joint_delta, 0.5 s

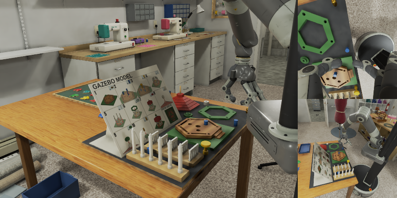R joints -62 42 -64 123 37 61 92, 490 79 125, -2 4 -100, -81 -59 0, 27, tips 0 -26 158, 30 122 159, 0 24 161, -30 124 157. Torso joints 696. Base. Camera -574 468 527, 94 1 -33, -1 -100 -4

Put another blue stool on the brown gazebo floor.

R478513495509518469516499t500500500i500503497m500500500r500500500 B500500500
